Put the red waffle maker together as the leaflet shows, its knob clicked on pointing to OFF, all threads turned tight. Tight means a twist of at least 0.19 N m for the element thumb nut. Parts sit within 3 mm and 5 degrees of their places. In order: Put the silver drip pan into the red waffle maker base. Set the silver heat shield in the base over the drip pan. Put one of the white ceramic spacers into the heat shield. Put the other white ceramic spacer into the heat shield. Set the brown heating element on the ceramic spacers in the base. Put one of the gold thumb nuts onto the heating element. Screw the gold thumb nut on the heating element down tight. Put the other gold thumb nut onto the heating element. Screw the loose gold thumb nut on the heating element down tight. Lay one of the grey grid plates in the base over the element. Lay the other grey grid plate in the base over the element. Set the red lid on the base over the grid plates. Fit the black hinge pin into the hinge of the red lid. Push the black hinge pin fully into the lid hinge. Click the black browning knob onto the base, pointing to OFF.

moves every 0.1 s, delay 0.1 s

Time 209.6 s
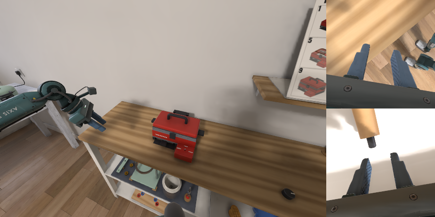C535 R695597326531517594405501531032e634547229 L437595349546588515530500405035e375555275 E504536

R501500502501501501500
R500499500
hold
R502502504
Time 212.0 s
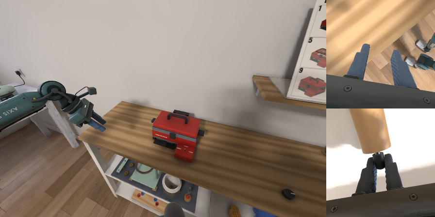C535 R702598339532514594405500532014e631558245 L437595348546588514530500405035e375555274 E504536

R500458500
R500463500
R500473500
R500487500
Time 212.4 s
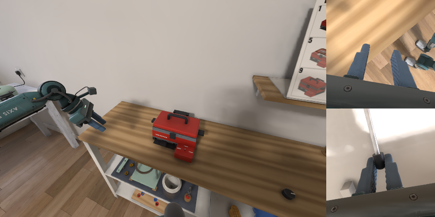C535 R702581339532515594405500532014e634549238 L437595348546588514530500405035e375555275 E504536

hold
hold
hold
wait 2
R499501500
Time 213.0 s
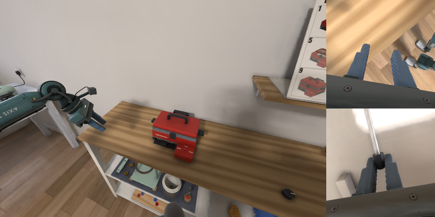C535 R702577339532514594405500532014e634548236 L437595348546588514530500405035e375555275 E504536

hold
hold
R487499491500497502500 L512499511499494501500
R472498481500495506500 L526498523498487502500
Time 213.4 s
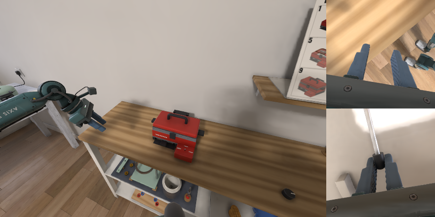C535 R701578338531514594405499532014e634548236 L437595349545588515532500405035e375555275 E504536

R459498473499493509500 L538497532498481502500
R448500471497492510500 L544496538499477502500
R442506473495493511500e493481455 L547496541499476502500
R441513479492495511500e492482466 L548496542500475502500
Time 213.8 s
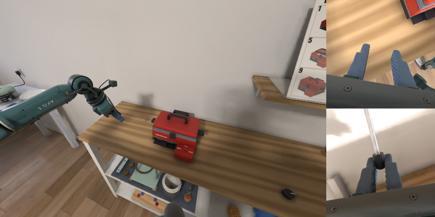C535 R682577327520521596403488523014e633540219 L454593364537590525558499419035e386558289 E504536

R442523489488498509500 L548496542501475501500
R445532499484502506500 L548495542502475499500
R451538510481506504500 L547495542503475498500
R456541517479509504500 L546496541504476498500
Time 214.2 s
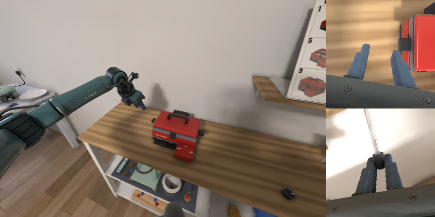C535 R658589324517541590406481527014e631535208 L476591382524589538584500446035e407557306 E504536

R456539521481513506500 L538497534503480498500
R455534522485516509500 L528497525503485499500
R452525523490518513500 L514498513502492499500
R449520524493520517500
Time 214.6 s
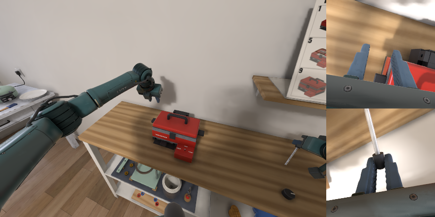C535 R638605334527564572416479550014e634542222 L491590395515587547595500470035e429554314 E504536

R449513524496522520500 L499500501
R449508523499523521500
R450505522502524522500
R451502522504524523500
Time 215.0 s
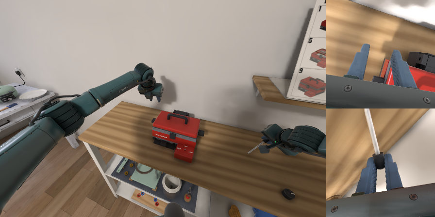C535 R616610345528575560447460575014e633549244 L491590395515587548595500470035e431554315 E504536

R451500523504524523500
R450500523503525523500
R448500524502525523500
R446498527502523522500
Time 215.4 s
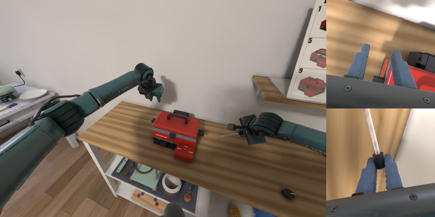C535 R594610355522580555495445583014e626555262 L491590395515587548595500470035e431554315 E504536

R446496529500519521500
R449495529499513519500
R458495525499506513500e474503528
R469496518500500507500e481499520
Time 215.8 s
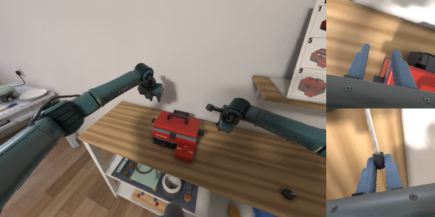C535 R571609368511586550532449580014e613561280 L491590395515587548595500470035e431554315 E504536

R484497509
R496499503
R500500500
hold
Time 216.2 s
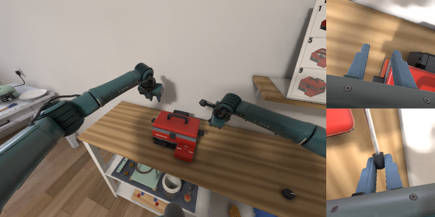C535 R565608372507586551533450580014e608561285 L491590395515587548595500470035e431554315 E504536

hold
R499500501
R496500502500500501500
R495500503
R495500503500500501500
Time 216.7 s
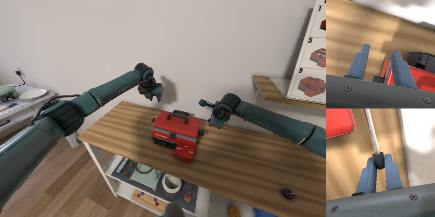C535 R564608372507586551533450580014e607561286 L491590395515587548595500470035e431554315 E504536

R494500503501500501500
R494500503501500501500
R495500502
R495500502
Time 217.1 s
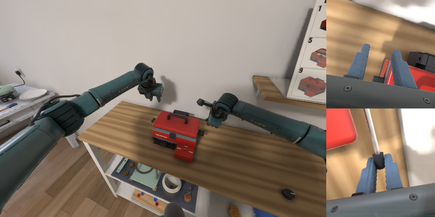C535 R561608373505586551534450580014e606561287 L491590395515587548595500470035e431554315 E504536

R495499502
R495500502
R494500502
R494500502
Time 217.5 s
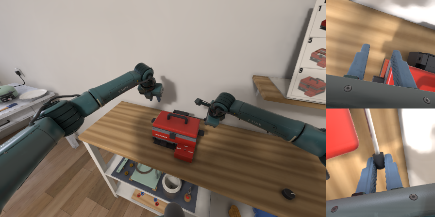C535 R559608374506586551534450580014e604561289 L491590395515587548595500470035e431554315 E504536

R494499502
R495499502
R495500502
R495500502
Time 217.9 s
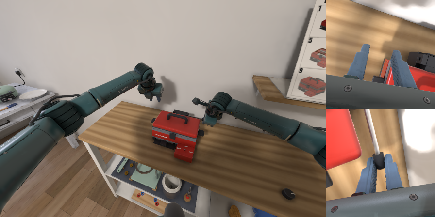C535 R557608375506586551534450580014e602561290 L491590395515587548595500470035e431554315 E504536

R497500501
hold
hold
R500500500500500500511
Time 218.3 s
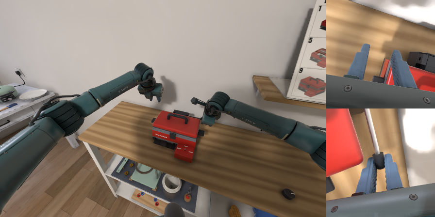C535 R556608376505586551534450580014e601561290 L491590395515587548595500470035e431554315 E504536

hold
hold
hold
R500496497
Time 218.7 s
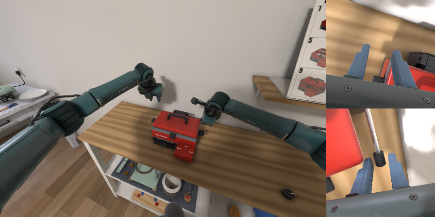C535 R556608376505586551534450580025e601561291 L491590395515587548595500470035e431554315 E504536

R502488491
R505484489500501501500
R508486491500503501500
R514489493501508503500
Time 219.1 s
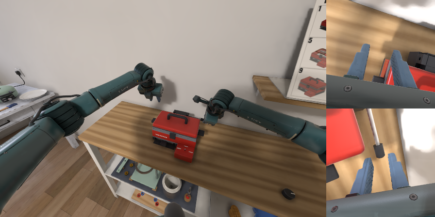C535 R557603372505586551535450579025e604560289 L491590395515587548595500470035e431554315 E504536

R523489493501515506500
R526491493501522509500
R520495495502527512500
R513500498503528514500
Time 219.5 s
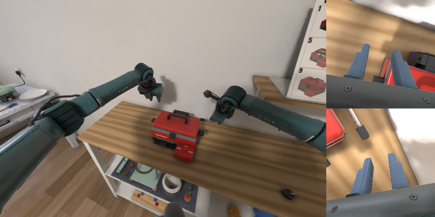C535 R566599369510585551560454566025e609559285 L491589395515587548595500470035e431554315 E504536

R508504500503528514500
R504506501502529514500
R499508503502529514500
R496509505503529514500
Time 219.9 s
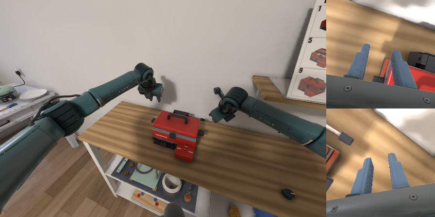C535 R569601369514586550590468530025e609562284 L491590395515587548595500470035e431554315 E504536

R495510505504529514500
R493510505504528514500
R492512505503528514500
R492511505503525513500
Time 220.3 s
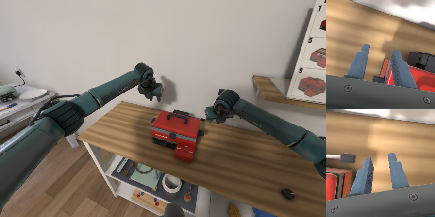C535 R566605371517586548598488487025e604568286 L491590395515587548595500470035e431554315 E504536

R493509504503520510500
R495505503502513506500
R498502501
hold
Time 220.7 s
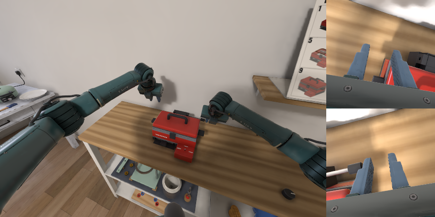C535 R564609373518587546592501462025e599572288 L491590395515587548595500470035e431554315 E504536

hold
hold
R500500501500500500475
R498500502
R496500502
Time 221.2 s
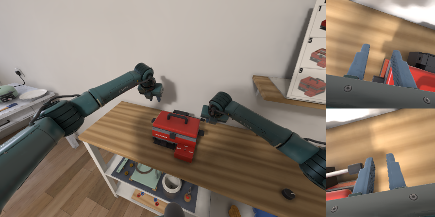C535 R564609373518587546592501462016e599572288 L491590395515587548595500470035e431554315 E504536

R495501503
R496501503
R496501503500501499500
R495501503
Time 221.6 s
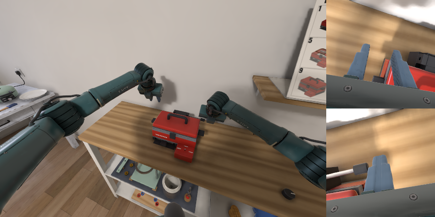C535 R562609374519587546592501462000e597572289 L491590395515587548595500470035e431554315 E504536

R495500503
R495500503
R495500502
R495499502
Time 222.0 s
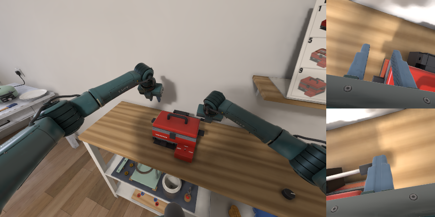C535 R560609376520587546592500461000e594572291 L491590395515587548595500470035e431554315 E504536

R494499502
R494499502
R494499501
R494498501
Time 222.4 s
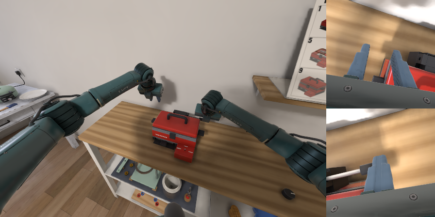C535 R558609376520587546592500461000e593571292 L491590395515587548595500470035e431554315 E504536

R494499502
R494499502
R494499501
R494500501
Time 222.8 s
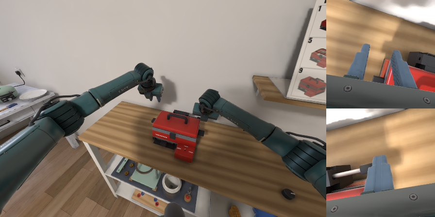C535 R555608377519587546592500461000e591571293 L491590395515587548595500470035e431554315 E504536

R495500502
R495500502
R495500503
R495500503
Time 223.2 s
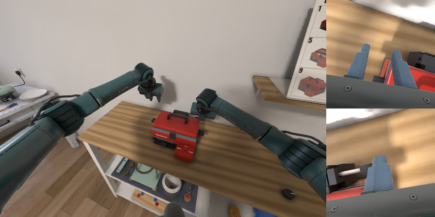C535 R553608378519587546592500461000e589571294 L491590395515587548595500470035e431554315 E504536

R495500502
R495500502
R495500502
R495500502
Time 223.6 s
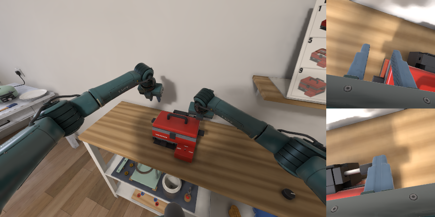C535 R551608379519587546592500461000e587571295 L491590395515587548595500470035e431554315 E504536

R495500502
R494499503
R494499503
R495500502
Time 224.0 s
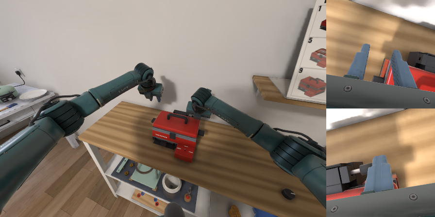C535 R548608380519587546592500461000e585570297 L491590395515587548595500470035e431554315 E504536

R495501502
R495500502
R495500502
R495500502
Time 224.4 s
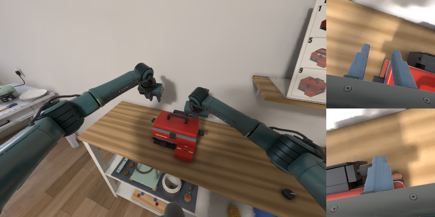C535 R546608381519587546592500461000e582570298 L491590395515587548595500470035e431554315 E504536

R494500502
R495500502
R496500502
hold
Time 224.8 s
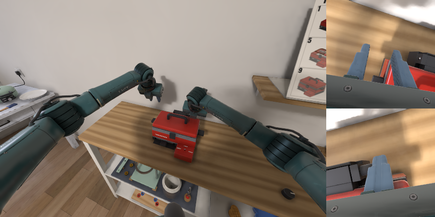C535 R544608381520587546592500461000e580570299 L491589395515587548595500470035e431554315 E504536

hold
R508500496500499501540
R520500491500500501540
R526501490500501500540
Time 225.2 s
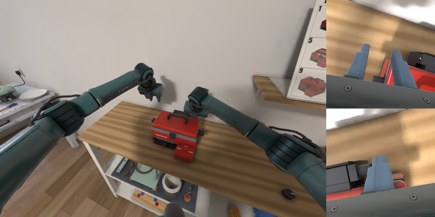C535 R547608380519587546592500461003e582570298 L491590395515587548595500470035e431554315 E504536

R523500492500500500540
R519500494500500500538
R518500495500502501500
R527499493499505502500
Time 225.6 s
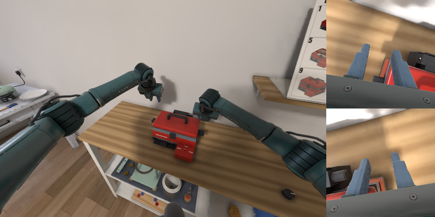C535 R557608377520587546592500460039e591571293 L491590395515587548595500470035e431554315 E504536

R538499486497508504500
R539499472496514507500
R532499458495519509500
R520500447493523509500
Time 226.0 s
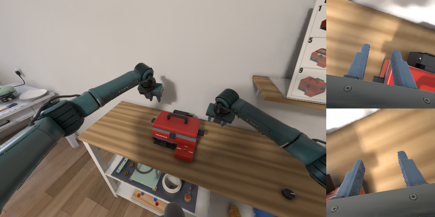C535 R571607367519590539584506446054e601571287 L491590395515587548595500470035e431554315 E504536

R509501442493525509500
R504502440493526508500
R507502441493525506500e522495476
R519502446493524505500e527487472
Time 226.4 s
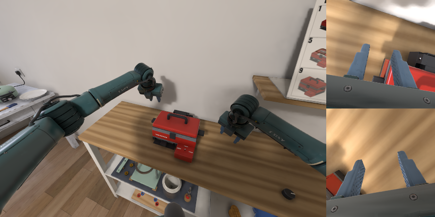C535 R576607342519595524557509418054e611574275 L491590395515587548595500470035e431554315 E504536

R532502453493521504500
R544502465494517503500
R551502476496512502500
R554502486498508501500
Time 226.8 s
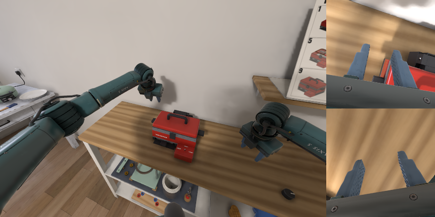C535 R591608324519598510531504405054e623569261 L491590395515587548595500470035e431554315 E504536

R553502492498505500500
R544501496498503500500
R532501498499502500500
R517501499
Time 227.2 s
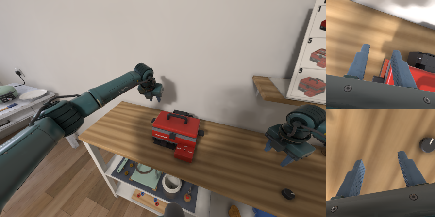C535 R613609320519598506524502403054e630560247 L491590395515587548595500470035e431554315 E504536

R505500500
hold
hold
hold
B500502500
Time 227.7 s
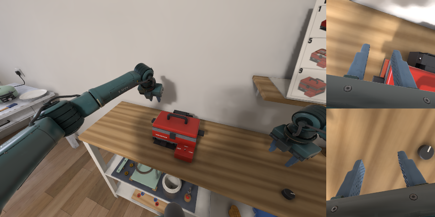C535 R615609320519598506524502403054e630560246 L491590395515587548595500470035e431554315 E504536

B500507500
B500512500
B501516500
B501520500
